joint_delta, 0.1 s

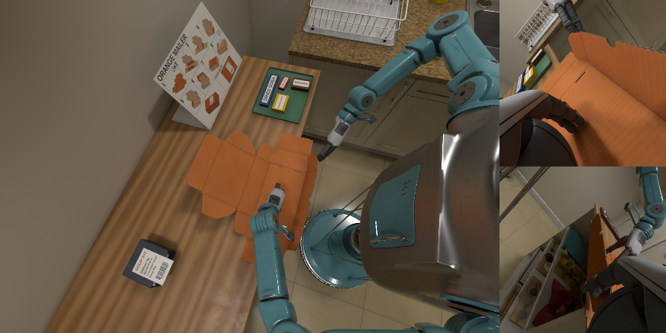R joints 16 81 -56 125 91 -18 -61, 303 -239 926, 25 12 -96, 21 96 17, 96, tips 16 -11 123, 21 100 126, 4 104 125. L joints 75 30 -101 91 93 -35 -40, 430 32 916, 8 -2 -100, 2 100 -2, 93, tips 15 7 124, 21 -100 125, 4 -101 125. Torso joints 406. Base. Camera 398 228 1762, 18 -34 -92, -94 -32 -7

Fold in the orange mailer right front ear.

R587418539411617317410500t500499500i500505498m500500500 L493495499490505499492498t503496501i500500500m500497500 B500500500
